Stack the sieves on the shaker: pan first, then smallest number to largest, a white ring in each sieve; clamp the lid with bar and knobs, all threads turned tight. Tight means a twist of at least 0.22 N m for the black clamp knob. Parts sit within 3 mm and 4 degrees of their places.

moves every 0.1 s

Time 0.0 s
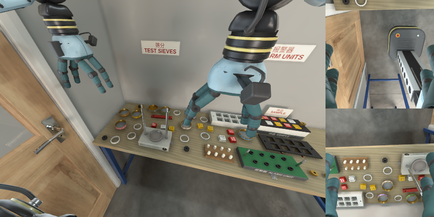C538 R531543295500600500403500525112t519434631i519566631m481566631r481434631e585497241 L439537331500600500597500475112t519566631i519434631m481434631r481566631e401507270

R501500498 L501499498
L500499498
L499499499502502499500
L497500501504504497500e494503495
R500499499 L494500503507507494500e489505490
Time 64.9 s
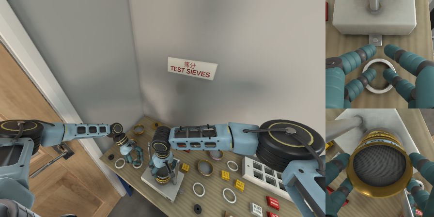C538 R500634309501600500409501459069t519457631i519543631m481542631r481458631e568554285 L465653327553579468449499414008t519513631i519488631m481488631r481512631e397563296

R501510499 L501517500
L500514499
L500511499
hold
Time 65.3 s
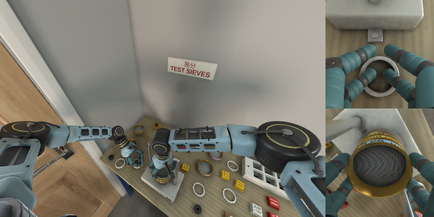C538 R500636309501600500409501458069t519457631i519543631m481542631r481458631e568555285 L465658327553579468448500414008t519513631i519488631m481488631r481512631e399566298

hold
L501500499
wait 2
Rt500505500i500491500m500492500r500508500 L500500499t500509500i500490500m500489500r500511500
Rt500501500i500501500m500501500r500501500 Lm500487500r500513500
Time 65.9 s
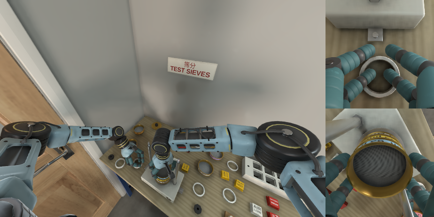C538 R500636309501600500409501458070t519457631i519543631m481542631r481457631e568555285 L465658327553579468449500414016t519517631i519484631m481485631r481515631e399567298

Rt500498500i500502500m500502500r500498500 Lm500486500r500513500
Rt500496500i500504500m500504500r500496500 Lm500488500r500512500
Rt500492500i500507500m500508500r500492500 Lm500488501r500512501
Rt500493500r500492500 Lm500487502r500513502
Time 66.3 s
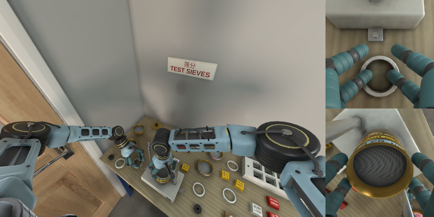C538 R500636309501600500409501458081t519451631i519548631m481548631r481452631e568555285 L465658327553579468449500414027t519522631i519478631m481482628r481518629e399567298

Rt500496500i500504500m500505500r500495500 Lm500487503
Ri500501500 Lm500486503r500513503
R500494499 L501494498m500485504r500514503
R500485499 L501481498r500515504
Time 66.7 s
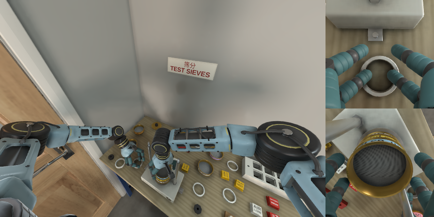C538 R500635309501600500409501458086t519449631i519551631m481551631r481449631e568555285 L465657327553579468449500414027t519522631i519478631m481482629r481518629e399566297

R501476499 L501467499501503502500m500484504r500516504
R501473499e503485499 L501458499504508505500m500483504e493478497
R501478498e501486499 L502455499506512508500r500517503e497476500
R501487498e501491499 L502455499507516509500m500482503r500518503e500477503
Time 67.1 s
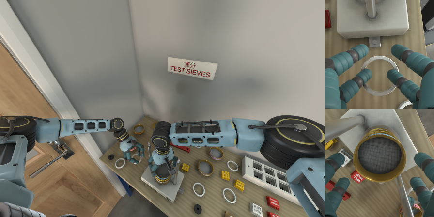C538 R500627309500600500409501459086t519449631i519551631m481551631r481449631e569550284 L465643327544584468440500420027t519522631i519478631m481482630r481518630e396559296

L502465499506514508500m500481503r500519503
L501479499504509505500r500520503
Lm500480503
R500499499 L500498499500501501500m500479503r500521503
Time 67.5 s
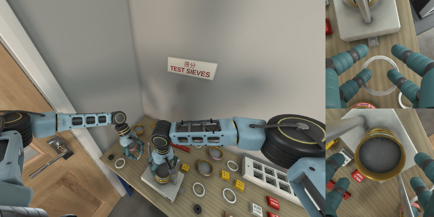C538 R500626309501600500409501458086t519449631i519551631m481551631r481449631e569549284 L465636327536588468432500426027t519522631i519478631m481482631r481518630e396555296

Lr500522503
Lm500478502r500523503
Lm500477502
R501493499i500501500m500501500 L501492498500503500500m500476502r500524503
R501479499 L501481499499507499500m500475502
